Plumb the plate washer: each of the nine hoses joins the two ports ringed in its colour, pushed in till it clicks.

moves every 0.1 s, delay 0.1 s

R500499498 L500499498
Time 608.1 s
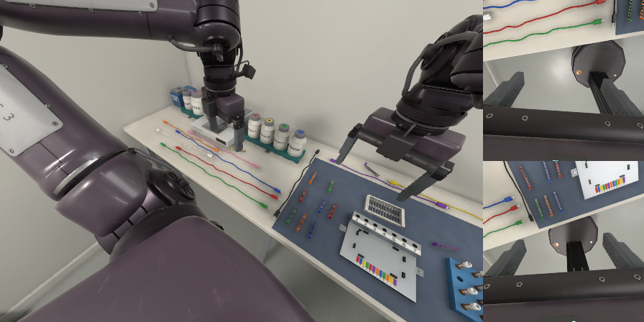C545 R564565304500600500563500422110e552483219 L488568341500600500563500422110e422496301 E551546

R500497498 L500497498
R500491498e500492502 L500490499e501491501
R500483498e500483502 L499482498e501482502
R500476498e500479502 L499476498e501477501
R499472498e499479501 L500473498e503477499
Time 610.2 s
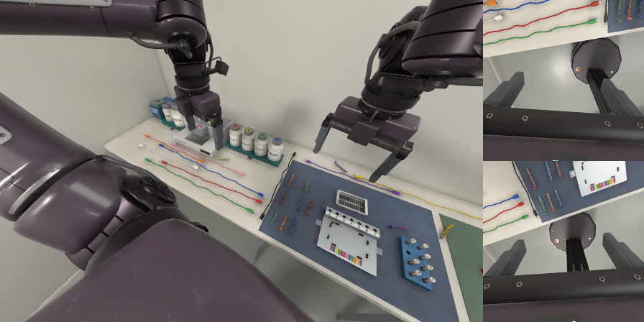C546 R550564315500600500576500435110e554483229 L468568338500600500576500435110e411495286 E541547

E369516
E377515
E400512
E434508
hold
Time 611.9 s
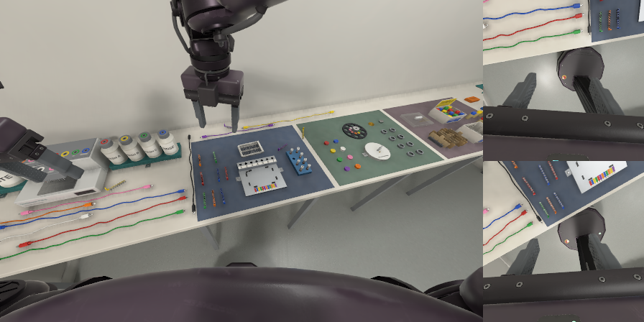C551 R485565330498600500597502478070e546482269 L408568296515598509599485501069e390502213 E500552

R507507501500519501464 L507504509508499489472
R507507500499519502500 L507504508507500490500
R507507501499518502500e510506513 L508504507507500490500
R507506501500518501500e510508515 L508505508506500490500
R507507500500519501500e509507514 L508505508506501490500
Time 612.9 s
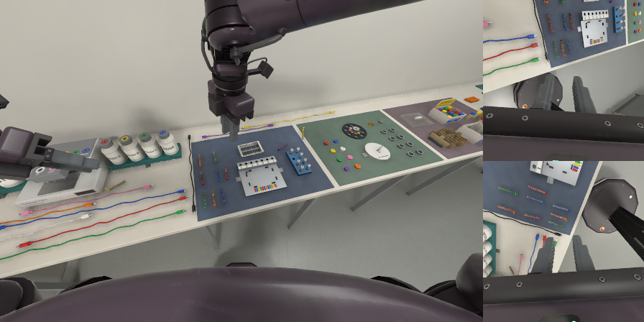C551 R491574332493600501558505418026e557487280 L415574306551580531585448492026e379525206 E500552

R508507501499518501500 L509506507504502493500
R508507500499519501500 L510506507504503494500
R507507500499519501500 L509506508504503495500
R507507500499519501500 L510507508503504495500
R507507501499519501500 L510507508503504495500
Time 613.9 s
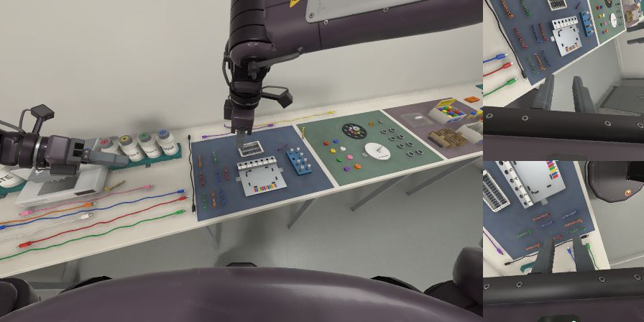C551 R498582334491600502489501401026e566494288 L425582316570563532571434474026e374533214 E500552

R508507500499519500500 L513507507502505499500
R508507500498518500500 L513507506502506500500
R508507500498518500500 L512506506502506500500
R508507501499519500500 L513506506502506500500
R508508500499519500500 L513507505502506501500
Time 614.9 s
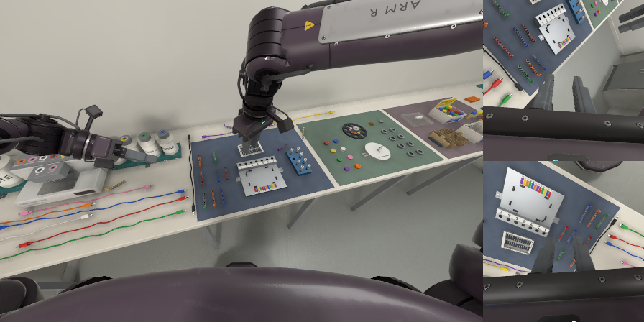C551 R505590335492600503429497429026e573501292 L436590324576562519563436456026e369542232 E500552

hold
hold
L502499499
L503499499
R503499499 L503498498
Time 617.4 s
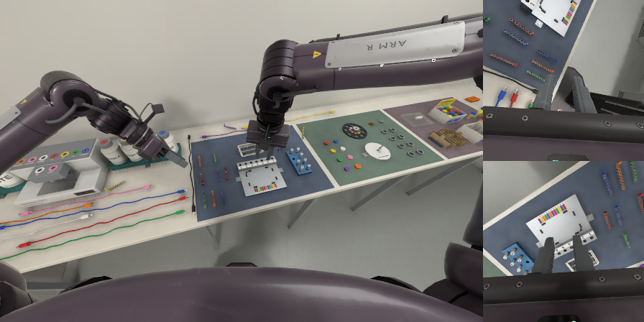C551 R517602336499600503402498521026e580511297 L454603330558581496552459425026e376557269 E500552

R509507499500519499500 L510508501503509509500e512489522
R510507499500519499500 L509508501503509509500e513489523
R510508499500518499500 L509507501503509509500e514489523
R509508499500518499500 L509508501503510509500e515488522
R509508499500519499500 L508508501503510509500e516486520
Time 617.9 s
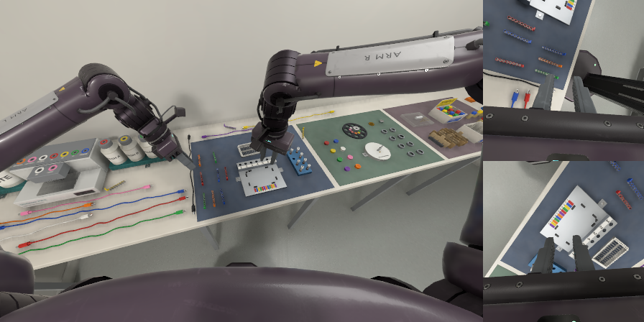C551 R522607336502600503416500554026e582514298 L458607331543590491544470415026e382551280 E500552

R510507498500519498500 L507508501503509510500e516486520
R510507498501519498500 L507507501503510510500e517484519
R509508499501519498500e498502501 L506508501504510510500e520485519
R509508498501519498500e495497500 L506507502504510510500e520486518
R509506499501518498500e497499501 L505506502503510510500e522486518
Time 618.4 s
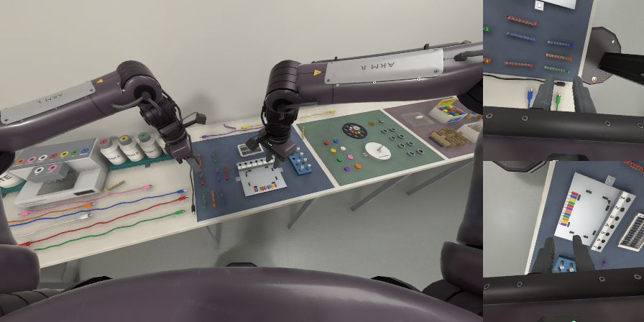C551 R526611336506600502441502581026e583517299 L462612332524597490531483407026e391543290 E500552

R510508498501518498500e500505503 L505507502503510511500e523486517
R510508499501519498500 L505507502504510511500e525485516
R510508499501519498500 L505506503504511511500e525482514
R509507498501519498500 L504506502504511511500e527482513
R509507498502518498500 L503506503504510510500e527482511
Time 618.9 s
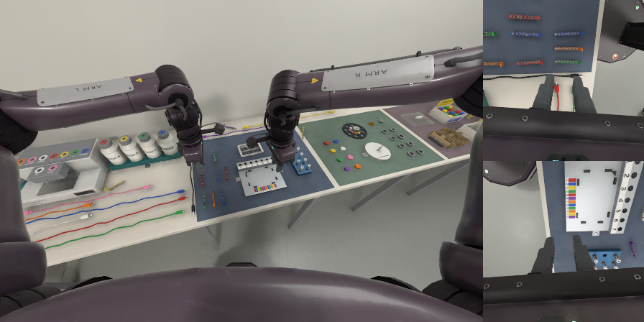C551 R531616336510599501473502596026e583518299 L464616334502600494514493401026e403535298 E500552

R508507498502516498500 L503505502504509509500e527483509
R506505498501512498500 L502503501503507508500e523487507
R504502499501508499500 L501502500502504505500
L500501500501502502500e508495502
R499500498500501500500 Le505497501
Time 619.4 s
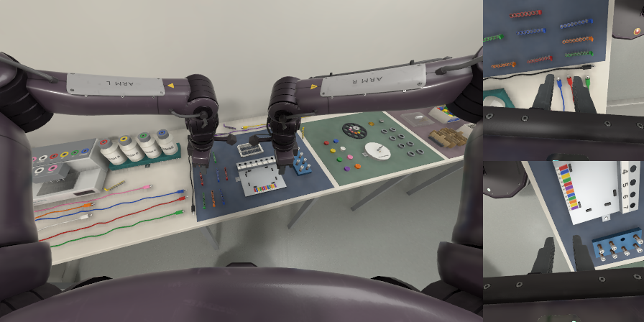C551 R535619336513599500500500600026e583521300 L465619336486599500500500400026e414527302 E500552

hold
hold
hold
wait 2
R499499498 L499499498
hold
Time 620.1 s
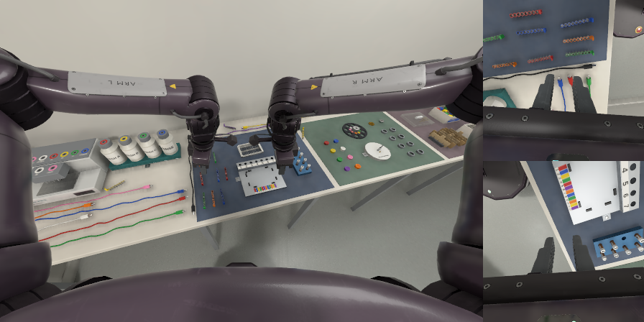C551 R535619336513599500501500600026e583521300 L465619336486599501499501400026e415526302 E500552

L499499499
hold
R500499499
B500503498
B502513491
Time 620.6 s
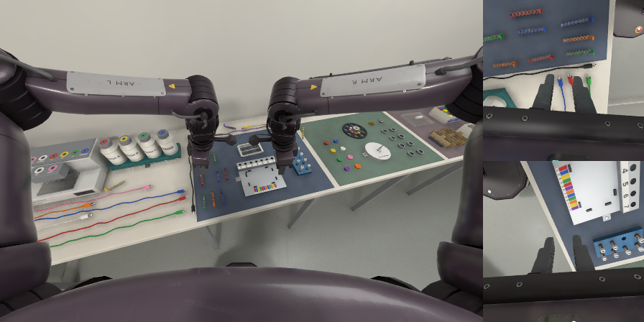C551 R534619336513599500500500600026e583521300 L465619336486599501500501400026e414526301 E500552

B504527482
B507540474
B508548469
B509553466
L499500499 B508552466
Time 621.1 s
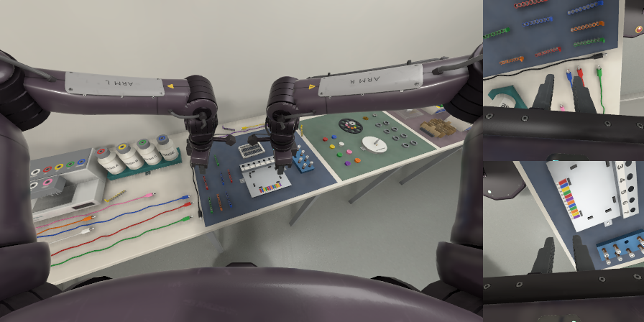C551 R533619336514599500500500600026e584521302 L464619336486599501500501400026e415526300 E500552

B508546469
B506537475
B504525483
B502511492
B501507495
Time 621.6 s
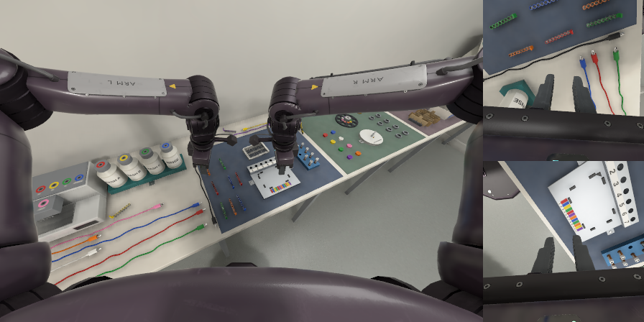C551 R535619336514599500500500600026e586521300 L466619336486599500500500400026e417526301 E500552

B501516489
B502530479
B504542472
B505550467
B505554465
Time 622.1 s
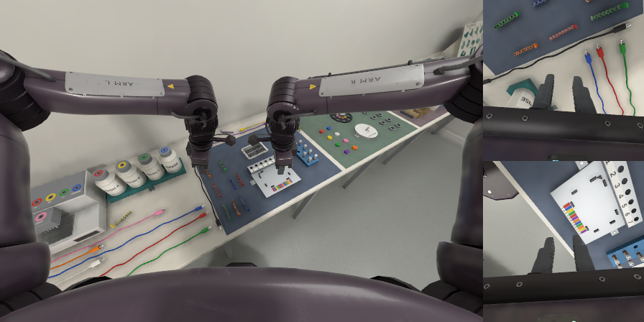C551 R533619336513599500500500600026e583521302 L463619336485599501499501400026e414526300 E500552

B505553465
B505547468
B504538473
B502525481
B501512491
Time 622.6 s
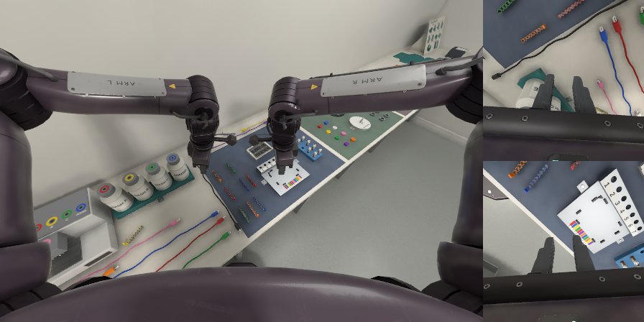C551 R535619336514599500501500600026e586521301 L466619336486599501500500400026e417526301 E500552

B500507495
B498514491
B496527482
B496540474
B495549469
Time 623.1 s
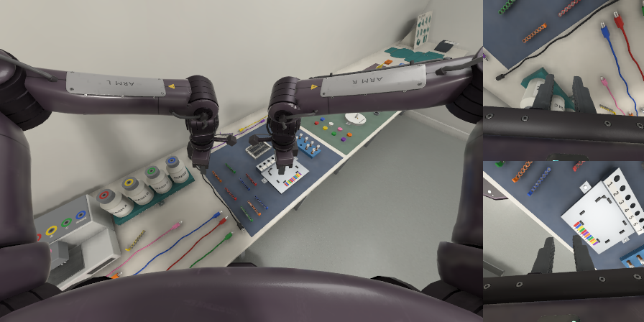C551 R533619336513599500501500600026e582521301 L464619336485599501499500400026e412526300 E500552

B495554467
B495554466
B495551467
B496543471
B497533478
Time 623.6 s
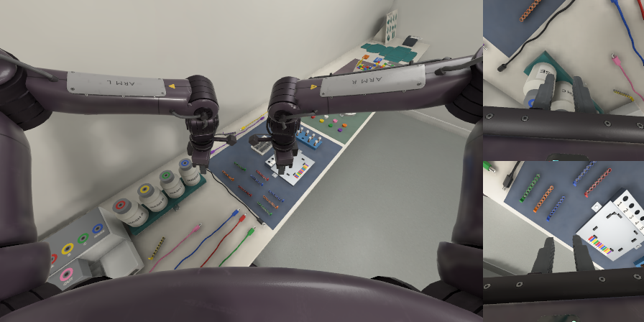C551 R535619336514599500501500600026e586521302 L465619336486599501500501400026e417526301 E500552

B498521486
hold
hold
hold
hold
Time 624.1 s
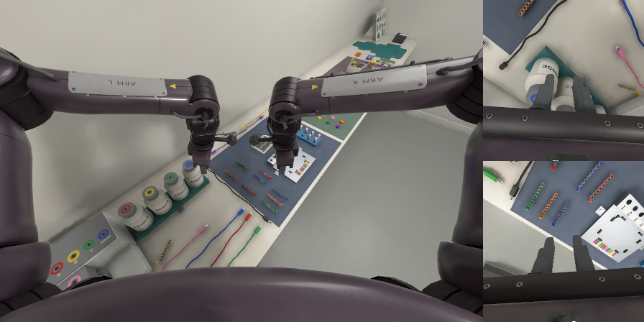C551 R535619336513599500500500600026e584521300 L465619336486599501500500400026e415526302 E500552

hold
hold
hold
hold
hold
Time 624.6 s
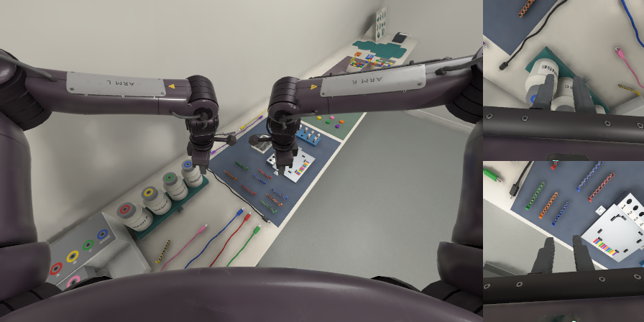C551 R534619336514599500500500600026e584521300 L465619336486599501499501400026e415526301 E500552

hold
R497496495500502500500 L498496505500502501500e505493500
R493492490500505499500e490491500 L493492514501505501500e510484498
R487487483499509497500e482482499 L488488526501509502500e516478497
R482485476499512496500e476478498 L483485537501512503500e519482499
